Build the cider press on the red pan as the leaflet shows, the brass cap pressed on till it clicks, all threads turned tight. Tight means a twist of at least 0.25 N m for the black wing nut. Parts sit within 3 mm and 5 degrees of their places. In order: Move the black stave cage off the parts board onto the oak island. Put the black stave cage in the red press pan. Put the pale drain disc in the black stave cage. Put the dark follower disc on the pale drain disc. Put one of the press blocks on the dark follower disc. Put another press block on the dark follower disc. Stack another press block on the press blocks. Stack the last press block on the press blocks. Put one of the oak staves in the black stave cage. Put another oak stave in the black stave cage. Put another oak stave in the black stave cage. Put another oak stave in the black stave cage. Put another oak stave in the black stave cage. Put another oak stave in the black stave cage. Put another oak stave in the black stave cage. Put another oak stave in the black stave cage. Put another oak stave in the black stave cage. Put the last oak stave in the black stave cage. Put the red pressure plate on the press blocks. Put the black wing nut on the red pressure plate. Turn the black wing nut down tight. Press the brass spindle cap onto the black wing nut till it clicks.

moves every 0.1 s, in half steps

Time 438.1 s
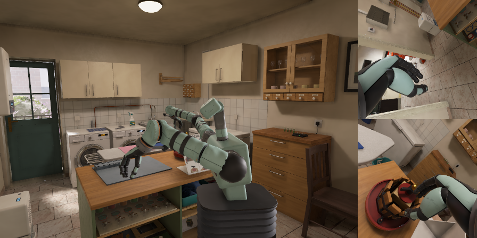C507 R494579733501600505575496566037t513514604i518564605m503565606e535555671 L451575443481594470587501451015t513474605i517446605m504447605e540558414

R454478464
R474486479
R493494491
hold
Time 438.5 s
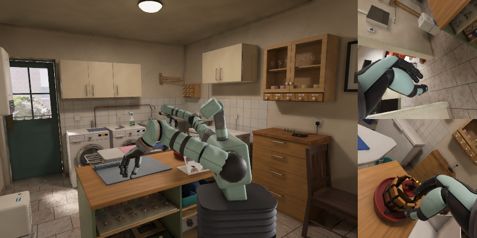C507 R487576728501600505575496566037t513514604i518564605m503565606e529553670 L451575443481594470587501451015t513474605i517446605m504447605e540558414

hold
hold
hold
hold
R504498499
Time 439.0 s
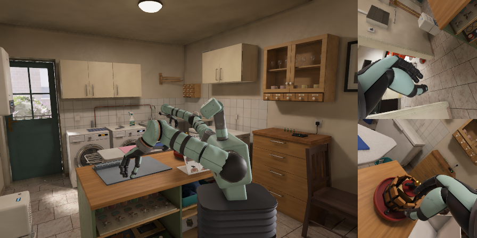C507 R487576728501600505575496566037t513514604i518564605m503565606e529553670 L451575443481594470587501451015t513474605i517446605m504447605e540558413

hold
hold
hold
hold
